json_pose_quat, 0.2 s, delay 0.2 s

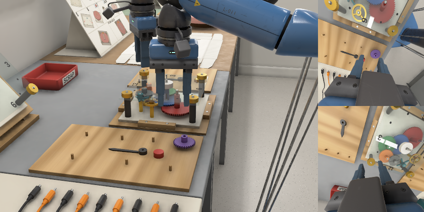R 487 -82 109, 0 0 -100, -51 86 0, 42. L 354 174 111, 0 0 -100, -98 -18 0, 42. Base. Camera 205 939 440, 21 -89 -40, -97 -22 -1
{"right": {"position": [0.487, -0.082, 0.109], "rotation": [0.001, -0.266, 0.964, 0.001], "gripper": 0.042}, "left": {"position": [0.354, 0.174, 0.111], "rotation": [0.002, -0.768, 0.640, 0.001], "gripper": 0.042}, "base": [0.000, 0.000, 0.000]}

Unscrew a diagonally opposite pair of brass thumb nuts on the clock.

{"left": {"position": [0.344, 0.137, 0.110], "rotation": [0.001, -0.467, 0.884, 0.001]}}
